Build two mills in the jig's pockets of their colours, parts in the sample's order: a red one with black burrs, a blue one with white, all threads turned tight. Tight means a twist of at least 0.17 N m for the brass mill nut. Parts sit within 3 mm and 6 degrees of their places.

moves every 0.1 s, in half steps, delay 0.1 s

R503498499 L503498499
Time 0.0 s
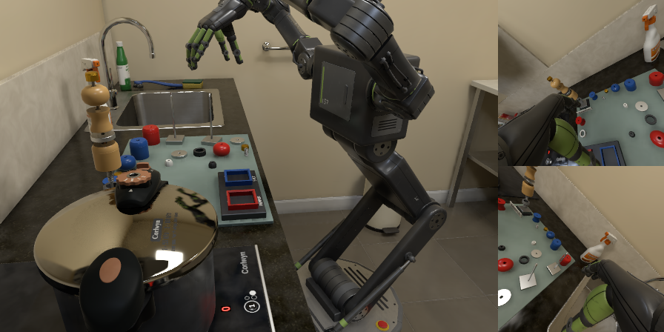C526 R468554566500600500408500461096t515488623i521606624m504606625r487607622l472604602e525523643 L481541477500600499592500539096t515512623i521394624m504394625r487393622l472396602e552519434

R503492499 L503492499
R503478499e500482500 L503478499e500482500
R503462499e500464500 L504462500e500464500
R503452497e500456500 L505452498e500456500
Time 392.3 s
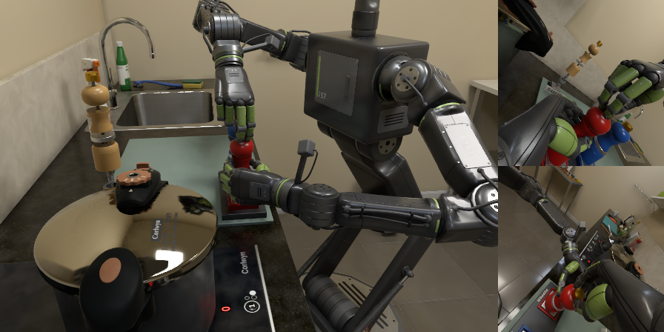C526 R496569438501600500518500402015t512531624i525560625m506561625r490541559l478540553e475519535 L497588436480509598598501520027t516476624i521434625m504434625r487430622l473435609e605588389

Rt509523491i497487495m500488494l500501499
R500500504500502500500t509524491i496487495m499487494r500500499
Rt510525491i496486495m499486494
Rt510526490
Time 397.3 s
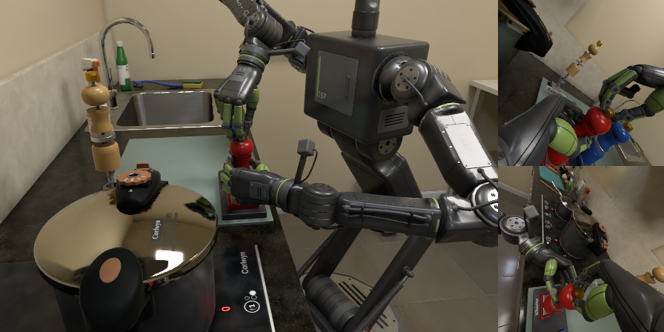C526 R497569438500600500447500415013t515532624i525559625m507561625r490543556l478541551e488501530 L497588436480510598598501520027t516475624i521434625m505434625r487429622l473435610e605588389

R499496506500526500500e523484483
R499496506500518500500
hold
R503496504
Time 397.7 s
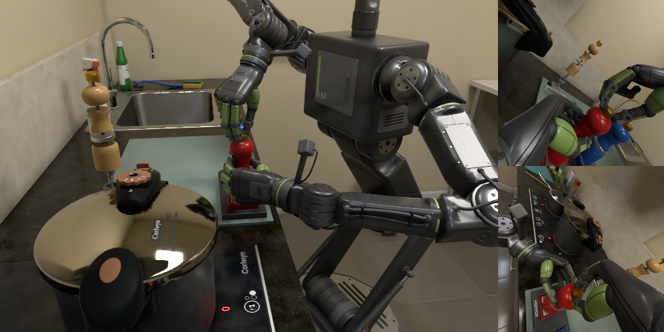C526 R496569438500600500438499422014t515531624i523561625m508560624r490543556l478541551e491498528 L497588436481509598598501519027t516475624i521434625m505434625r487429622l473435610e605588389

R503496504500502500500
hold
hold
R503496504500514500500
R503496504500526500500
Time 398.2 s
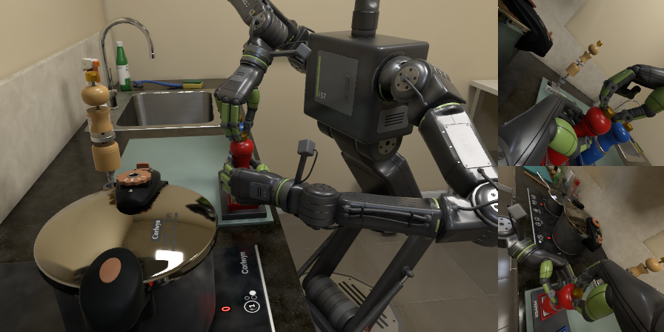C526 R496569438500600500434500425014t515531624i523561625m509560624r490543556l478541551e492498527 L497588436481509598598501519027t516475624i521434625m505434625r487429622l473435610e605588389

R503496504500520500500
Rt511530487i497482493
hold
hold
Rt507516495i499491497m498492496
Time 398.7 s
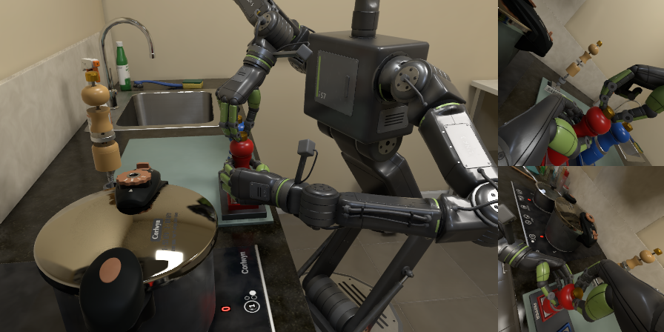C526 R497569438500600500428500430014t514531624i523561625m509560625r490543556l478541551e494497526 L497588436481509598598501519027t516475624i521434625m505434625r487429622l473435610e605588389

Rt499500500i500499500m500499500
Rt500498500i500502500m500502500
Rt500496500i499504500m501504500
Rt501491500i500510500m500510500r500499502l500500501
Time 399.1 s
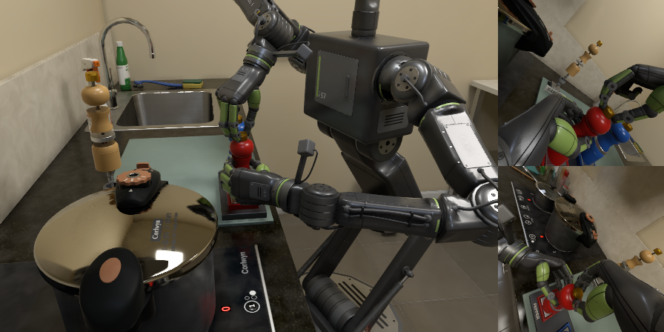C526 R497569438500600500428500431019t513529624i524563625m509562625r490543556l478541551e494497526 L497588436480509598598501520027t516475624i521434625m505434625r487429622l473435610e605588389

Rt502491500i500510500m500511500r500500504l501499504
Rt501495500i500505500m498506500r500499503l500499503
Rt501499500r500498506l501498505
Rl500500503
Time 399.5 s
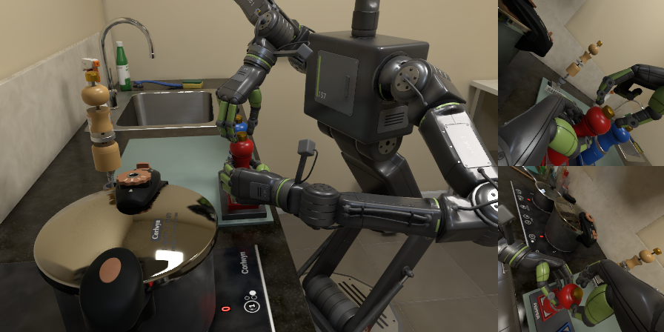C526 R497569438500600500428500431037t515521624i524573625m508572625r490542559l478540554e494497526 L497588436480509598598501520027t516475624i521434625m505434625r487429622l473435610e605588389

Rm499500500r500499505l500500503
Rr500500502l500500502
Rr500500502
Rl501500501
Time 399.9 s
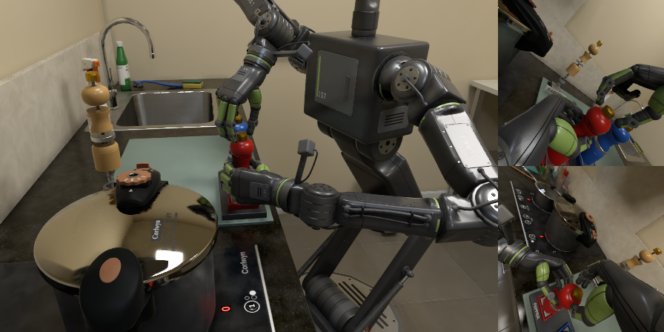C526 R497569438500600500428500431036t515521624i523572625m506572625r490540565l478540559e494497526 L497588436480509598598501520027t516475624i521434625m505434625r487429622l473435610e605588389

Rt500496500i500505500m500505500l501500501 Lt502484496i500510497m500505498r500502500l494500500
R501496503 Lt500499500i500501500m500501500r500501500l500500501
Lt500502500i500498500m500498500r500498500l500498500
Lt500504500i500496500m500496500r500496500l499495500
Lt500509500i500490500m500491500r500493500l497487499
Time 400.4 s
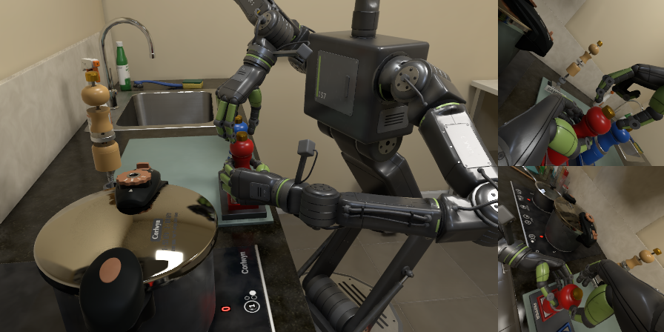C526 R497569438500600500428500431044t515518624i523577625m506577625r490540566l479539559e494497526 L497588436480509598598500520031t515478625i521432626m505432626r487428622l473434610e605588389

Lt500520499i500478499m500479499r501484501l498475498
Lt500516500i500482500m500483500r500486500l500481499
Lt500509500m499489500
Li500498500r500497499
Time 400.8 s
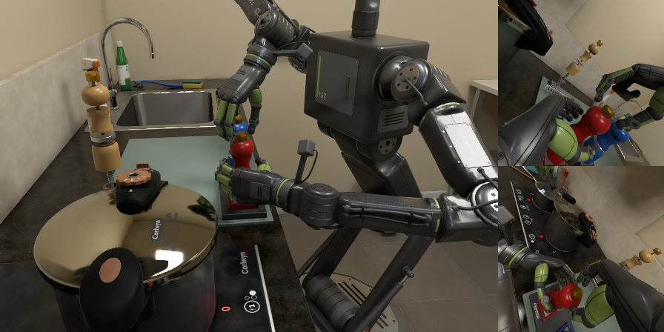C526 R497569438500600500428500431044t515517624i523577625m506577625r490540566l479539559e494497526 L497588437481509598598500519069t515495624i521411625m505412625r487412622l472409609e605588389

Ll501499500
hold
R500496504 L501498503
R500486504 L502498501
R503468504 L501498498
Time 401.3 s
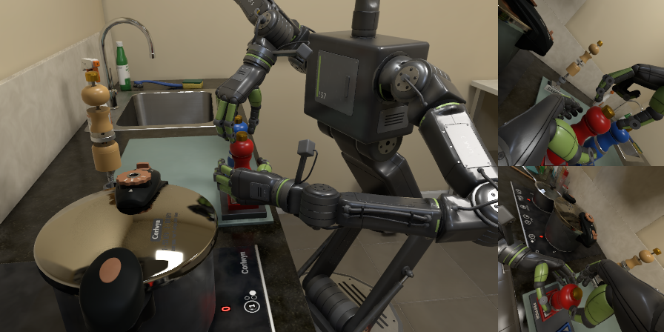C526 R497568438500600500428500431044t515517624i523577625m506577625r490540566l479539559e494497526 L497588436481509598598500519071t515496625i521411625m504411626r487410622l473410609e605588389

R499456515500502500500 L504496488
R491450534498504499500e501480541 L509494471
R486452558492506494500e491480570 L513490457496500500500
R477456583485512490500e480486598 L521484450488498496500
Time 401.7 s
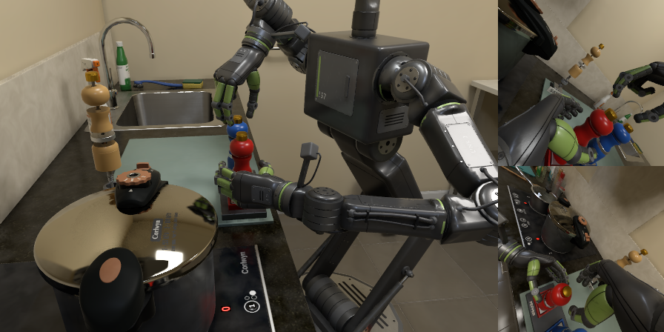C526 R495558444502600497426500433044t515517624i523577625m506577625r490540566l479539559e493493536 L498587430480510598598500520071t515496625i521411625m504411626r487410622l473410609e607586388

R472460596481516488500e478494615 L529476454481496493500
R472466601482518486500e481506619 L532470465473494491500
R475472591486516488500e487514606 L534466473469492490500
R480478577491510491500e494516589 L537464477469492490500
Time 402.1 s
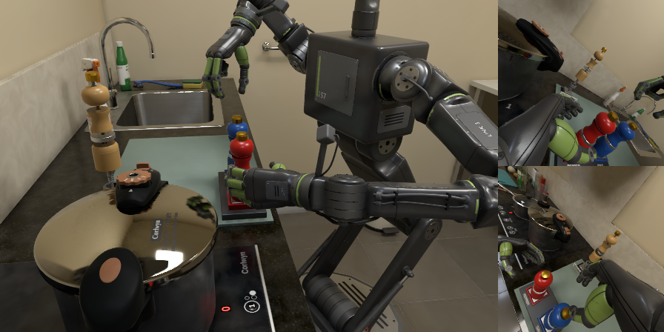C526 R489551465510598483418498443044t515517624i523577625m506577625r490540566l479539559e489494562 L505582421477529593597498525071t515496625i521411625m504411626r487410622l473410609e615571384

R485482560496506495500 L539464482470494489500
R490486540 L538462484468494488500
R494492524500500500500 L539462486467492490500
L538462488469492490500
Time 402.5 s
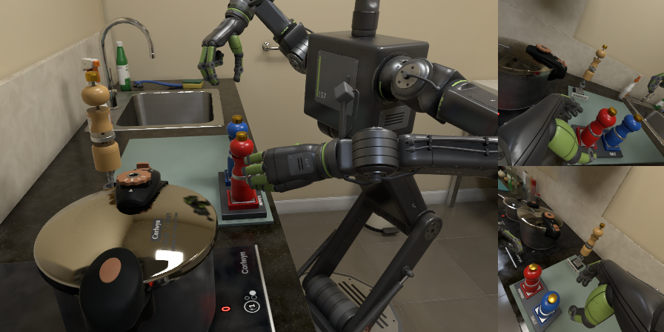C526 R486548474511597480417498445044t515517624i523577625m506577625r490540566l479539559e489496573 L513576416475553581595497531071t515496625i521411625m504411626r487410622l473410609e624553384

L540460489472494490500
L541462490478496491500
L539466491485498494500
L531472493
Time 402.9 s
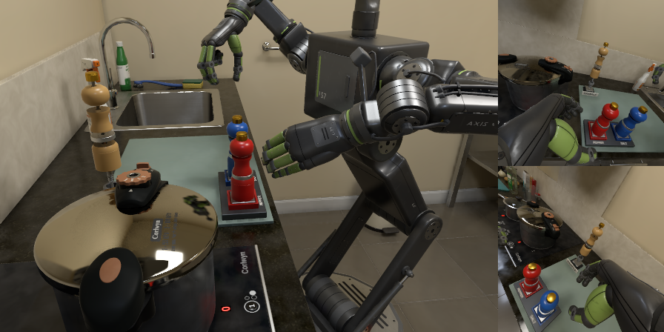C526 R486548474511597480417499445044t515517624i523577625m506577625r490540566l479539559e489496573 L522568412476568570593497536071t515496625i521411625m504411626r487410622l473410609e632540388

L518482496
L507492499
hold
hold
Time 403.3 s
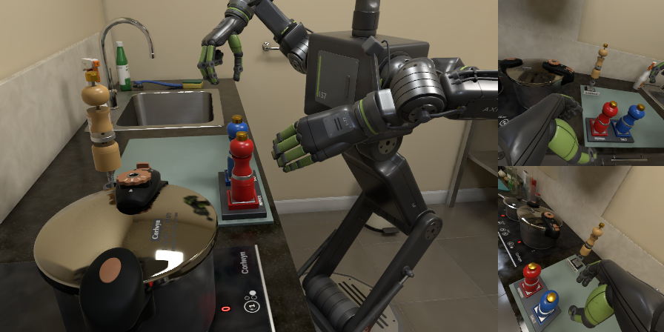C526 R487548474511597480417499445044t515517624i523577625m506577625r490540566l479539559e489496573 L524566411476568570593496535071t515496625i521411625m504411626r487410622l473410609e634537390

hold
hold
hold
hold
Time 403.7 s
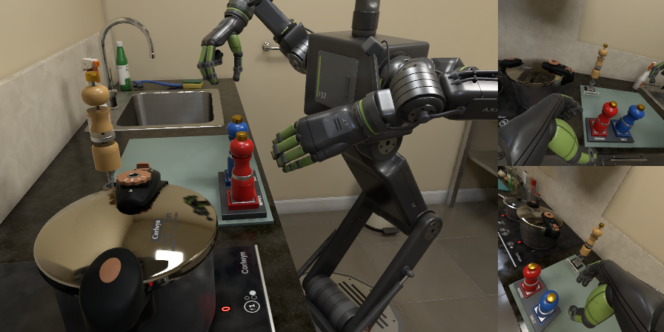C526 R486548474511597480417498445044t515517624i523577625m506577625r490540566l479539559e489496573 L524566411476568570594496535071t515496625i521411625m504411626r487410622l473410609e634537390

hold
hold
hold
hold
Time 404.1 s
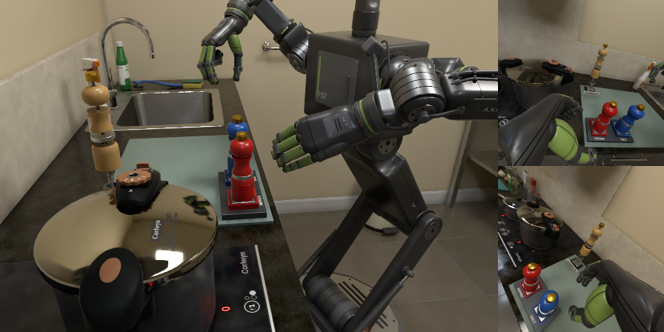C526 R486548474511597480417498445044t515517624i523577625m506577625r490540566l479539559e489496573 L524566411476568570594496535071t515496625i521411625m504411626r487410622l473410609e634537390

done
